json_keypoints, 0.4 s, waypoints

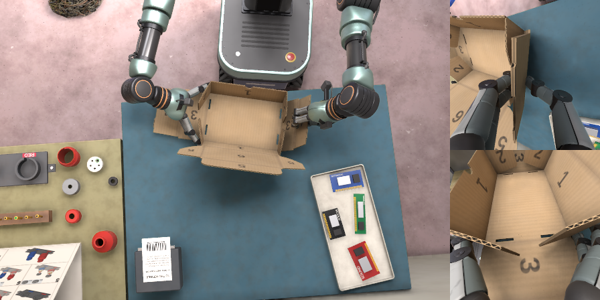R 582 -192 883, 9 79 -60, 99 -12 0, 126, tips 0 -88 137, 12 100 130, -12 85 139. L 599 66 946, 5 -42 -90, 4 91 -42, 0, tips 0 7 144, 12 -6 146, -12 -7 146. Base. Camera 877 -123 2161, -15 -1 -99, -7 100 0
{"right": {"points": [570.7, -287.2, 955.2, 509.1, -183.8, 882.8, 654.2, -200.7, 882.4], "thumb": [0.0, -88.0, 137.1], "index": [11.5, 99.6, 130.4], "middle": [-11.5, 85.3, 139.5]}, "left": {"points": [593.0, 117.2, 1054.1, 599.5, 75.4, 941.4, 598.6, 57.3, 949.8], "thumb": [0.0, 6.7, 144.4], "index": [11.5, -6.4, 145.8], "middle": [-11.5, -6.9, 145.8]}, "base": [0.0, 0.0, 0.000]}

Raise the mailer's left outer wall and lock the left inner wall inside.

{"right": {"points": [577.4, -284.6, 951.2, 515.1, -181.5, 878.9, 660.3, -197.6, 878.5], "thumb": [0.0, -90.1, 136.0], "index": [11.5, 102.0, 129.1], "middle": [-11.5, 87.3, 138.6]}, "left": {"points": [592.8, 116.0, 1051.4, 598.9, 74.0, 938.7, 598.1, 55.9, 947.2], "thumb": [0.0, -20.9, 126.8], "index": [11.5, 15.9, 133.4], "middle": [-11.5, 17.8, 131.2]}}
